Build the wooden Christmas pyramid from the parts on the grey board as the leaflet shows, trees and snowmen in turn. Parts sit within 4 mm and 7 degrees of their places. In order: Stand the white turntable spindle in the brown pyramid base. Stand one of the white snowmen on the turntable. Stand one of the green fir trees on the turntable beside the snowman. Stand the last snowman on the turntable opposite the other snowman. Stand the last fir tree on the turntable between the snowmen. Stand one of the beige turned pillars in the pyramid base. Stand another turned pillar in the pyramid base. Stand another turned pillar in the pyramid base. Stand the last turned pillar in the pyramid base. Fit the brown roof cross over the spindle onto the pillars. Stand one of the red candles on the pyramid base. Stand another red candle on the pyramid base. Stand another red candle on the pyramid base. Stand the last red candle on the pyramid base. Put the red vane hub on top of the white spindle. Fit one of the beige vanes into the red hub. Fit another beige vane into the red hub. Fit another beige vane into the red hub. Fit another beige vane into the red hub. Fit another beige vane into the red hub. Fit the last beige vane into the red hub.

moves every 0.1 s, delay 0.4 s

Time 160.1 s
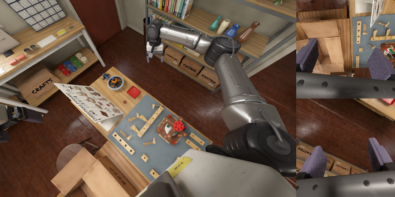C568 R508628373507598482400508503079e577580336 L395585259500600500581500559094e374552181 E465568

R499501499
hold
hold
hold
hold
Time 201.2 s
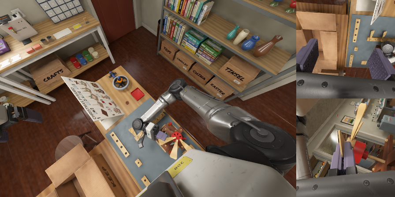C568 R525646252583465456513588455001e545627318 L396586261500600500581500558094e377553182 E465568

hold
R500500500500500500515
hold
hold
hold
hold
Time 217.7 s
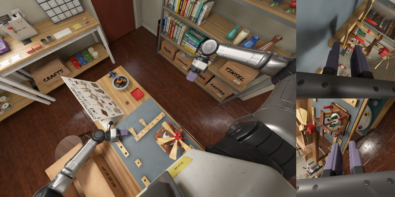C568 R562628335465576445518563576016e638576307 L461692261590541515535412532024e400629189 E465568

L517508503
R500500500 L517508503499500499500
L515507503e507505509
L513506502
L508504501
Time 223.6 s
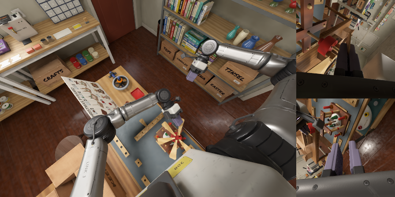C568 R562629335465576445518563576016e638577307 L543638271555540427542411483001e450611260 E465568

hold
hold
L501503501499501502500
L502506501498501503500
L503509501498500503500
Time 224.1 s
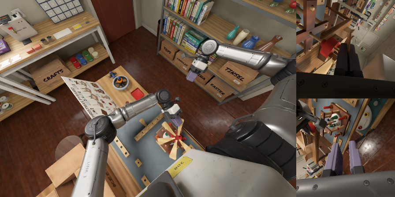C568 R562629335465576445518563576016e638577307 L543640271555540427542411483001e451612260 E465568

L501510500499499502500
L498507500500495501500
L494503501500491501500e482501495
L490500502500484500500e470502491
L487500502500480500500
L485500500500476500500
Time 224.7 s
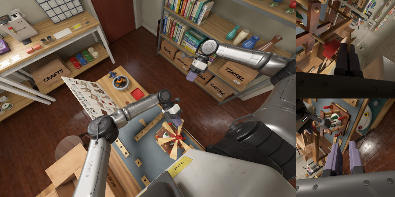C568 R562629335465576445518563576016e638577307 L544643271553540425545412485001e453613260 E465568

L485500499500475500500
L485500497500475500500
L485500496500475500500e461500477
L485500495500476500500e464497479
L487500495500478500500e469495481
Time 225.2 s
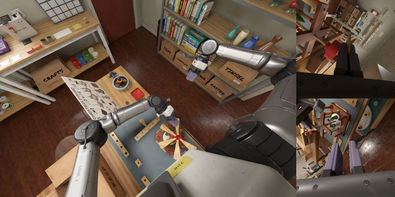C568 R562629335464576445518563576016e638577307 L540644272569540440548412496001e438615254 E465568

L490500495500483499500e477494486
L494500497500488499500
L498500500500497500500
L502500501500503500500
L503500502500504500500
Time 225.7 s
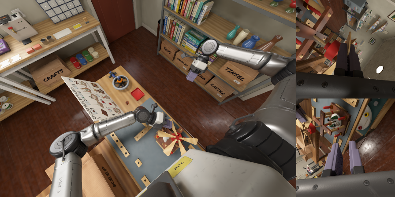C568 R562629335464576445518563576016e638576307 L532644270589541479544412519001e419615242 E465568

hold
hold
hold
R500500500500500500508 L500500500500500500515
hold
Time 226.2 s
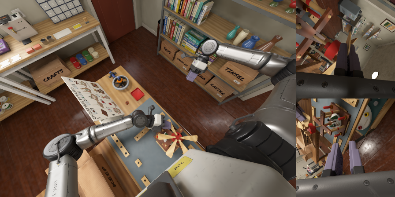C568 R562629335465576445518563576016e638577307 L531644269590540485542412522001e416614241 E465568

hold
hold
hold
hold
R498502499500500499500 L498499500
R492507495503502495500 L489495502
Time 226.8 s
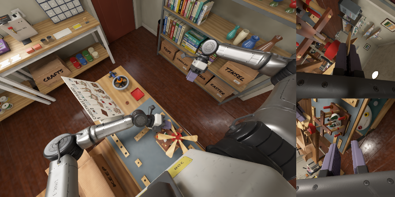C568 R562629335465576445518563576024e638577307 L531644269590540485543412522008e416614241 E465568

R484514489506503490500 L478491503
R475521482509505485500 L467488504500501501500
R467527477511506483500 L461487501501501502500
R463530474513507481500 L453488495502501504500
R462530474513508480500 L448490488502502506500e464476473
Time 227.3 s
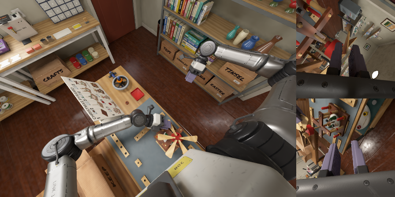C568 R560630334467579448522560577024e637579307 L528642270590540485543412522016e415613240 E465568

R462530474513508480500 L445492484502502507500e464474469
R462530475513508480500 L444493484502502507500e466475465
R463530474513507480500e445540515 L443493483503502507500e468476462
R463529474513507480500e442526520 L444493483503503508500e472476461
R464528474513507480500e438518522 L444492484503503508500e475475461
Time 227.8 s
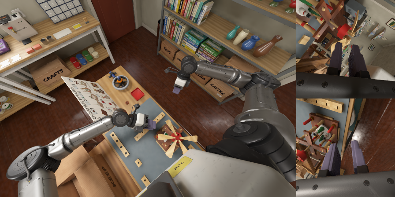C568 R543645322491594468546532583024e627601310 L506637267587546484549415519016e401606230 E465568

R464529473512507481500e434515518 L444492485502502508500
R465530472512507481500e430512515 L443492485502501509500
R466529471512507481500e427509510 L444492485502501509500
R466529471512507480500e423505506 L445493485502502508500
R466529470512507480500e420499502 L449493485502502507500
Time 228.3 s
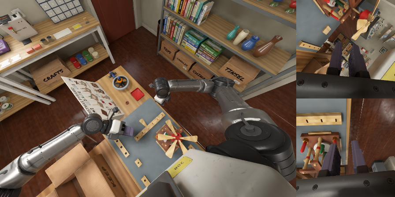C568 R524660308522597490561494579024e598620318 L477633259579558484560421512016e385593210 E465568

R466528471512507481500e418496495 L460495489502501506500
R467528470512507481500e418496486 L472496492
R467528469513507480500e418497474 L486498496
R467527469513508479500e419498463
R468525471514508479500e423498453
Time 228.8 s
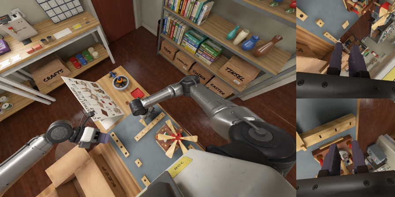C568 R506675293554584506561456565024e560624322 L449629251570570484571430508016e378582189 E465568

R471522474513507480500e430498446
R477516479511506483500e445497448
R483510486509505488500e461497456 L500500500
R492505494505503494500e479498474
R497502498e492499490
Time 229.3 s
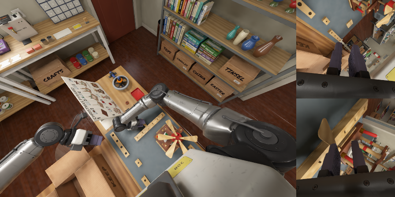C568 R490689278582555514545422543024e518622307 L444628249569571485572431508016e377579184 E465568

R500501501500500500500e499500499
hold
R501500500 L500500500
R504502505499500499500
R507505510499501498500
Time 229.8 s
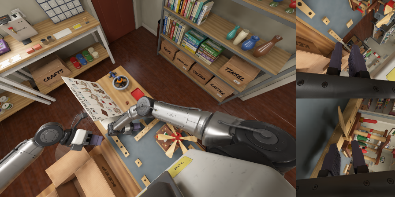C568 R484692273590541514535412532024e501621289 L444628249569571485572431508016e377579184 E465568

R510508513499501498500
R511509513
R511508512499500500500
R509507510
R506504506
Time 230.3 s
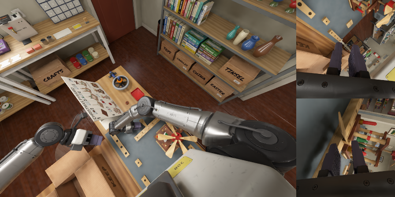C568 R486694275591539513533412532024e502622289 L444628249569571485572431508016e377579184 E465568

hold
hold
hold
R500500500500500500476
hold
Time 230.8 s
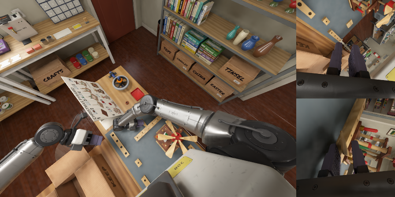C568 R490697280591539513533412533024e505624292 L444628249569571485572431508016e377579184 E465568

hold
hold
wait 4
R500498500
R500490500
R500480500
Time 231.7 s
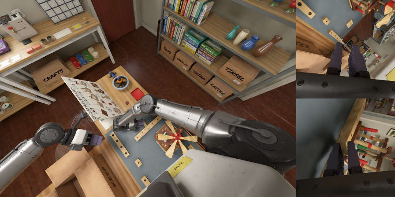C568 R490697280591539513533412533007e505624292 L444628249569571485572431508016e377579184 E465568

R500471500499501500500e502481523
R501465500499503501500e502474527
R505457500498505502500e501462534
R510451499497507503500e501452537
R516448498496508503500e511451540
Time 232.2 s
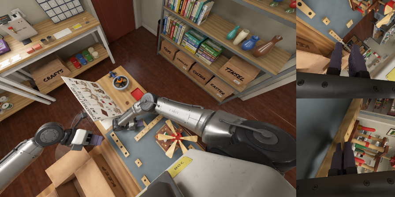C568 R490693280591539513533412533001e506621296 L444628249569571485572431508016e377579184 E465568

R520447498495510504500e522458540
R524447498495511504500e531464539
R527448499495511503500e536467536
R531450499494512503500e541470533
R534453499493514502500
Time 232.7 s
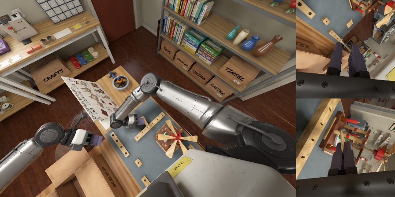C568 R493674280590543505539414534001e507602313 L444628249569571485572431508016e377579184 E465568

R537456500493516502500
R539459500494518501500
R543466500495521499500
R546475499495525496500
R548487496497528494500
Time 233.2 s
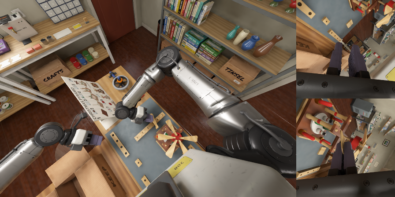C568 R508645279585549481552421532001e527585331 L444628249569571485572431508016e377579184 E465568

R548497492500529492500e582503501
R545507488504529490500
R539513485506528489500
R528515485507525490500
R518513485506521491500
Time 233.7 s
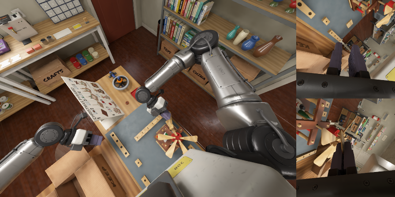C568 R530630279572545446560422516001e562577341 L444628249569571485572431508016e377579184 E465568

R508511487506517493500
R503509489505513495500
R500505494503507498500
R500502498501503499500
hold
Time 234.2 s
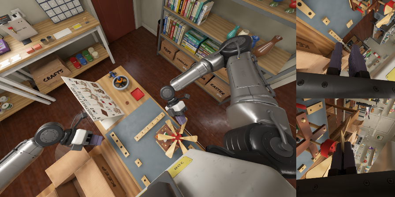C568 R548635272548541422546413482001e592579337 L444628249569571485572431508016e377579184 E465568

hold
hold
R500501501501501500500
R501503501
R501503500500501499500
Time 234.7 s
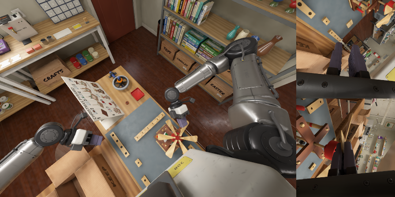C568 R549638269540542419539412473001e597580335 L444628249569571485572431508016e377580184 E465568

R500503500
R500503500500501500500
R500504500
R500503500
R500502500
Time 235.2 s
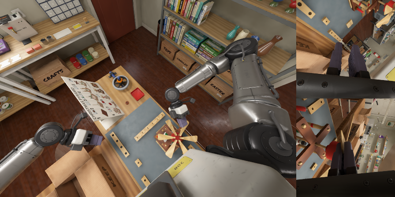C568 R549639269539543418538412472001e597580335 L444628249569571485572431508016e377579184 E465568

hold
hold
hold
R500503501499499501500
R500507501497499501500
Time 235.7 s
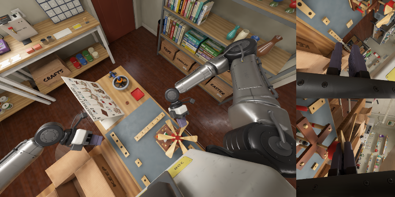C568 R549640269538543418538412472001e597581335 L444628249569571485572431508016e377580184 E465568

R500510501
R499509501499499500500
R498506501500496501500
R496502502500493500500
R494500503500490500500
R493500503500487500500
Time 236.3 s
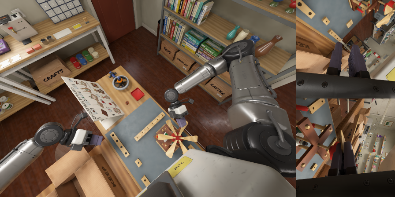C568 R549643269538541417539411474001e596583335 L444628249569571485572431508016e377579184 E465568

R492500503500486500500
R492500502500486500500
R493500502500489500500
R496500501500493500500e480498503
R500500500500499500500e496498501
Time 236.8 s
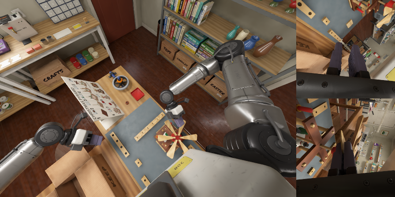C568 R547644270549541423542412480001e587585337 L444628249569571485572431508016e377579184 E465568

R502500500500504500500e508499499
hold
R501500500
hold
hold
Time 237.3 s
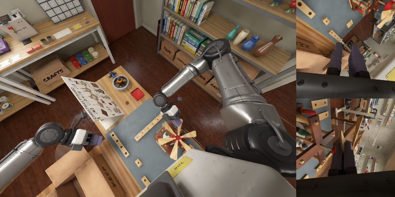C568 R544644271561541432545412487001e577585339 L444628249569571485572431508016e377579184 E465568

R500500500500500500515
R500500500
hold
hold
hold
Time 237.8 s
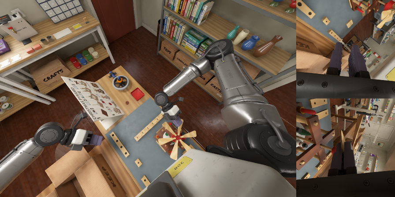C568 R544644271559541430544411486001e579585339 L444628249569571485572431508016e377579184 E465568

hold
R499499501
R494495508
R487491516
R482487525
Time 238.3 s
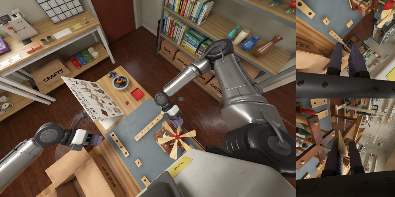C568 R544644271558541430544411486016e579585339 L444628249569571485572431508016e377579184 E465568

R479485531
R480485539
R482487543
R488490537
R493493527
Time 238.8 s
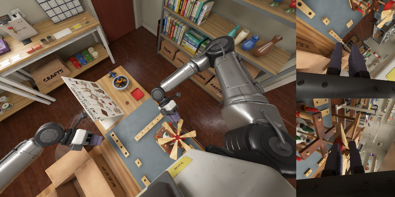C568 R540641277558541430544412486016e578582340 L444628249569571485572431508016e377579184 E465568

R497496514
hold
hold
hold
hold
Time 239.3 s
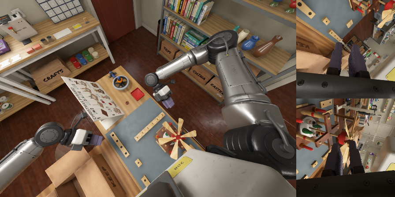C568 R532634296558541430544412486016e576577341 L444628249569571485572431508016e377579184 E465568

hold
hold
hold
hold
hold
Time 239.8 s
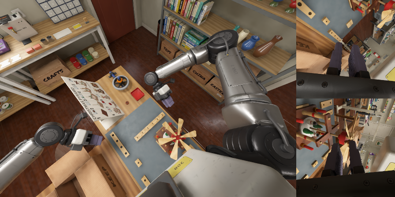C568 R532634296558541430544412486016e576576341 L444628249569571485572431508016e377579184 E465568

hold
hold
hold
hold
hold
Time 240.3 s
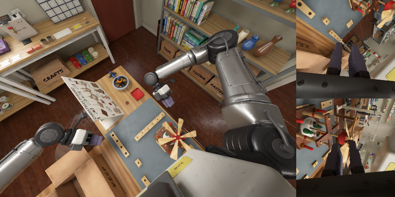C568 R532634296558541430544411486016e576576341 L444628249569571485572431508016e377579184 E465568

done
